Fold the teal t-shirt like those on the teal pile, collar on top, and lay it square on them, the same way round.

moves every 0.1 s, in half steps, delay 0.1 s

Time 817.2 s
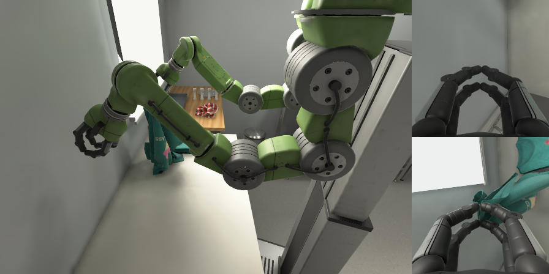C532 R444574463433573513571569485000t518492644i518507645m482507644r482492645e547574441 L423578361434574514572567483000t518509646i518494645m482493646r482507645e525579344

R507462496499496506500 L515510493i500492501m500493501
R507458494500496508500 L519510492498502502500t500505501i500492501m500492501r500508501
R507454494500496508500 L520512489t500504501i500494501m500495501
R508454492500494510500 L520512489498502502500t500503500i500496500r500503500
R510452490500494510500 L522514489498502502500i500497500m500498500r500502500
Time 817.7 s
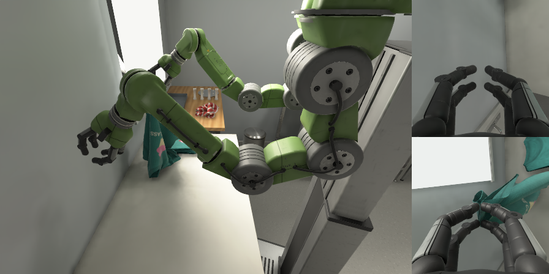C532 R445563461427568511567574488000t518492644i518507645m482507644r482492645e547572442 L427581359433573514571568481016t518516647i518484647m482484647r482516647e530582343

R512454489500494510500 L522516489498502502500t500502500i500498500m500498500r500502500
R512456487500494510500 L522516489498502502500t500502500i500498500m500498500r500502500
R512460487500494510500 L522516489498502502500t500503500i500497500m500497500r500503500
R511464485500494510500 L522514487498502502500t500502500i500498500m500498500r500502500
R511470485500494508500 L522514487498502502500t500503500i500497500m500497500r500503500
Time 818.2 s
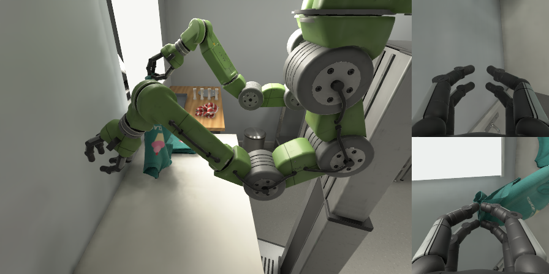C532 R447553459422562507561579491000t519492644i518507644m482507644r482492645e547571442 L432585356432572515569569479022t518519646i518481647m482481647r482519647e536585342

R513472485500492508500 L522516489498502502500t500501500i500499500m500499500r500501500
R513474483501490506500 L522516489498502502500t500503500i500497500m500497500r500503500
R512474481501488504500 L522514489498502502500t500501500i500498500m500499500r500501500
R511474475501488504500 L522516489497502503500t500504500i500496500m500496500r500504500
R512476473501488504500 L522516489t500501500i500499500m500499500r500501500
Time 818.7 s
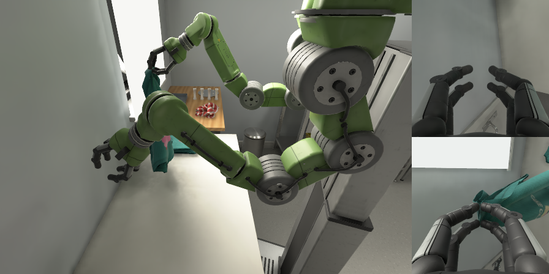C532 R449546454418557501557582496000t519492644i518507644m482507644r482492645e548570442 L437589353431571515567571477028t518522646i518478647m482478647r482522647e543588341

R514478468501488504500 L522516487498502502500t500504500i500495500m500495500r500505500
R513476464499488504500 L522516487498502502500t500501500i500499500m500499500r500501500
R512478463499488504500 L522516489498502502500t500505500i500495500m500495500r500505500
R512480461500490502500 L522514489498502502500t500501500i500499500m500499500r500501500
R513482458500490502500 L522516489498504502500t500505500i500495500m500494500r500505500
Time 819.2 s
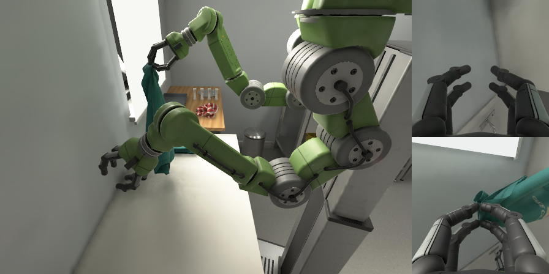C532 R452541445417555493555584502000t519492644i518507644m482507644r482492645e548569441 L442594350430570515565571474037t518527647i518474647m482474647r482526647e551590340

R513480454501488504500 L522516489m500496500r500504500
R511486467 L517510492498502502500
R507494484500496502500 L509506496
hold
hold
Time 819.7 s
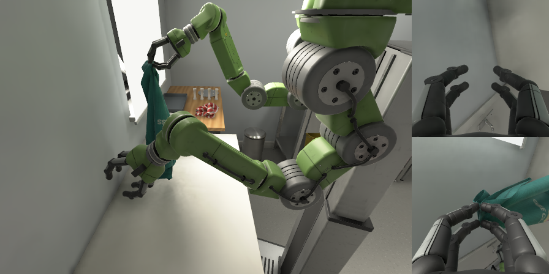C532 R453538437416553488553585506000t519492644i518507644m482507644r482492645e548568439 L445597348429569515564572472045t518531647i518470647m482470647r482530647e557591340

R502498502
hold
hold
hold
hold
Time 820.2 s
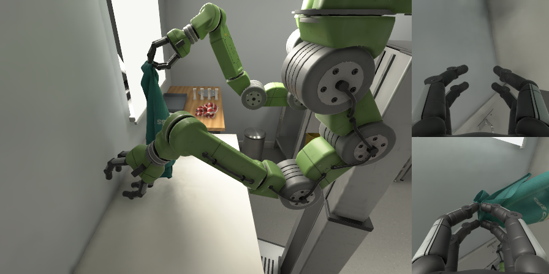C532 R453538437416553488553585506000t519492644i518507644m482507644r482492645e548569439 L445597348429569515564572472045t518531647i518470647m482470647r482531647e557591340

R503498497500498500500 L504500499t500502500i500497500m500498500r500502500
R506494480500494502500 L509506496
R512488461501492504500 L516510490498502502500t500502500m500498500r500502500
R514486450501490504500 L522514489t500503500i500497500m500497500r500503500
R516488450500490502500 L522514489498502502500
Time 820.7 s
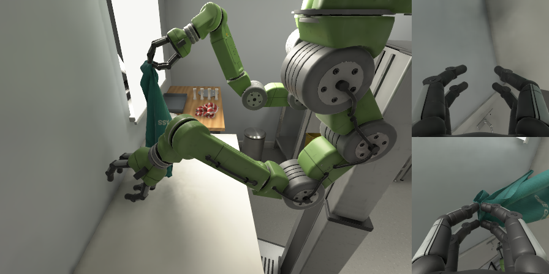C532 R454537432416552485552585508000t519492644i518507644m482507644r482492645e549569437 L447598347429568515563572471049t518533647i518467647m482468647r482532647e559591340

R514490452500490502500 L520512489498502502500t500503500i500497500m500497500r500503500
R511494459500490502500 L517510492m500497500r500503500
R508496463498492502500 L515512493498500500500t500502500i500498500
R502500502500500500500 L500498502500500500500r500502500
hold
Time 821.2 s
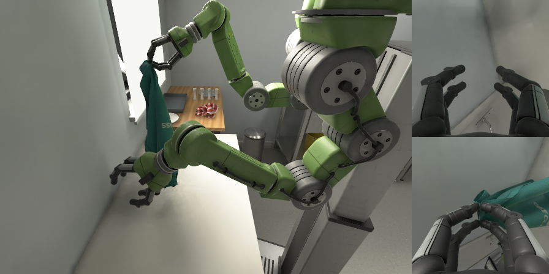C532 R456535425416552481550586511000t519492644i518507644m482507644r482492645e549568435 L449600346428568516562573470056t518536646i518464647m482464647r482536647e563592341

R504498499
hold
hold
hold
hold
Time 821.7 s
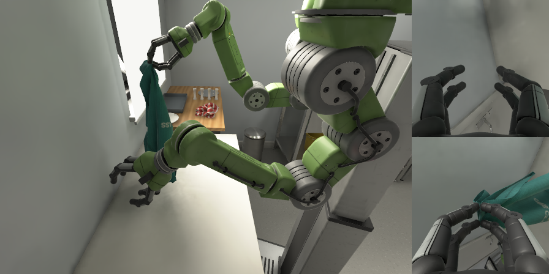C532 R456535425416552482550586511000t519492644i518507644m482507644r482492645e549568435 L449600346428567516562573470057t518536646i518464647m482464647r482537647e563592341

hold
hold
hold
hold
hold
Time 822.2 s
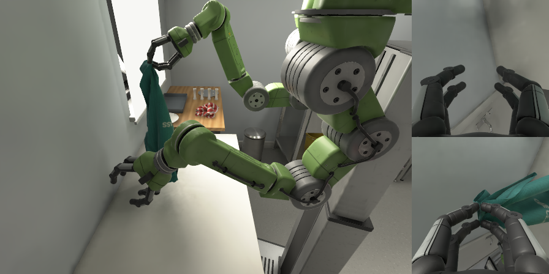C532 R456535425416552481551586511000t519492644i518507644m482507644r482492645e549568435 L449600346428567516562573470057t518536646i518464647m482464647r482537647e563592341

hold
hold
hold
hold
hold
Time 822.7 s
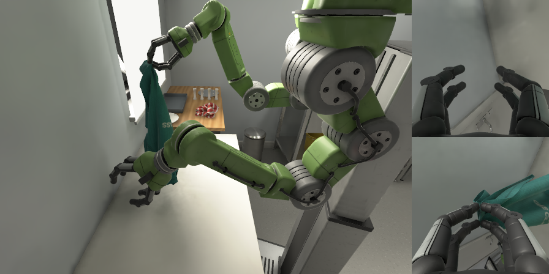C532 R456535425416552481551586511000t519492644i518507644m482507644r482492645e549568435 L449600346428567516562573470057t518536646i518464647m482464647r482537647e563592341

hold
hold
hold
hold
hold
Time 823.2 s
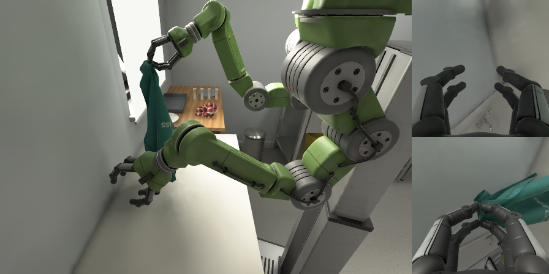C532 R456535425416552481550586511000t519492644i518507644m482507644r482492645e549568435 L449600346428567516562573470057t518536646i518464647m482464647r482537647e563592341

hold
hold
hold
hold
hold
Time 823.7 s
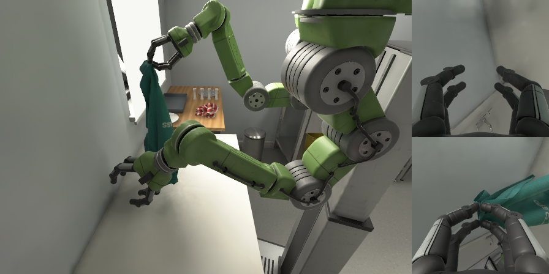C532 R456535425416552481550586511000t519492644i518507644m482507644r482492645e549568435 L449600346428567516562573470057t518536646i518464647m482464647r482537647e563592341

hold
hold
hold
hold
hold
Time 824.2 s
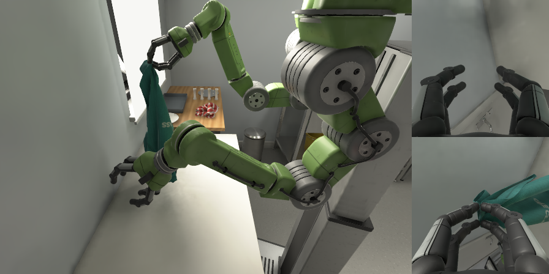C532 R456535425416552481550586511000t519492644i518507644m482507644r482492645e549568435 L449600346428567516562573470057t518536646i518464647m482464647r482537647e563592341

hold
hold
hold
hold
hold
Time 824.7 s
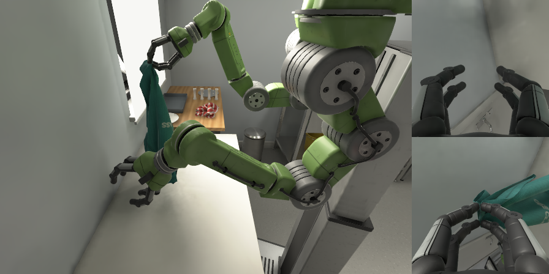C532 R456535425416552481550586511000t519492644i518507644m482507644r482492645e549568435 L449600346428567516562573470057t518536646i518464647m482464647r482537647e563592341

hold
L500500502498502500500
L499502506492506502500
L498506511484510503500
L495508515479516505500
Re502500500 L493510522473522508500e495512495
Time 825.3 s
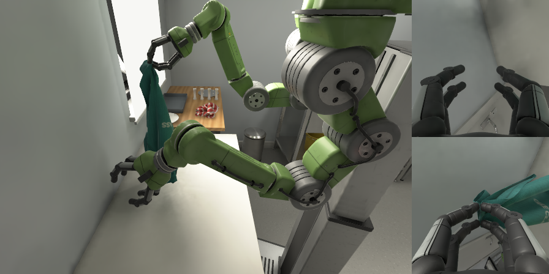C532 R456535425416552482551586511000t519492644i518507644m482507644r482492645e549568435 L448601348428568514558571459057t518536646i518464647m482464647r482537647e563592340

L492512528465526510500
L492514537457530511500
L489512543450536513500
L488514550444542514500
L502498498500500500500
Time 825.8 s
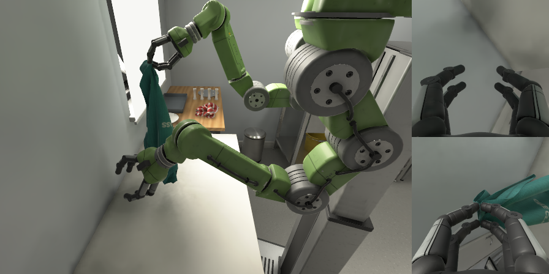C532 R456536425416552482551586511000t519492644i518507644m482507644r482492645e549568435 L446604354425566511543560432057t518536646i518464647m482464647r482537647e562594339

L502500500
hold
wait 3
L502500498498500500500
L500500492493502504500
L497502484483504508500
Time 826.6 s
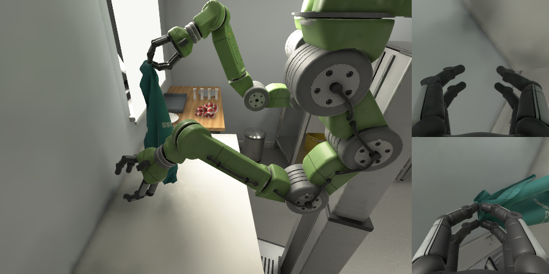C532 R456535425416552482551586511000t519492644i518507644m482507644r482492645e549568435 L445604353425565510542558430057t518536646i518464647m482464647r482537647e562594339

L494504473472506510500
L490504463462508512500
L502498500500500500500
hold
hold
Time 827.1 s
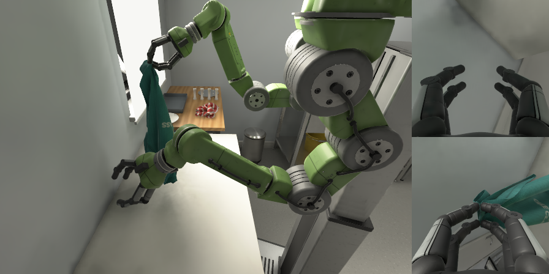C532 R456535425416552482551586511000t519492644i518507644m482507644r482492645e549568435 L444604350423563505538553424057t518537646i518464647m482464647r482537647e564595339

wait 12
Li500499500m500499500
L502500502t500501500r500501500
L502500502498502500500
L500502500495502503500i500499500m500499500
L498504500493502504500
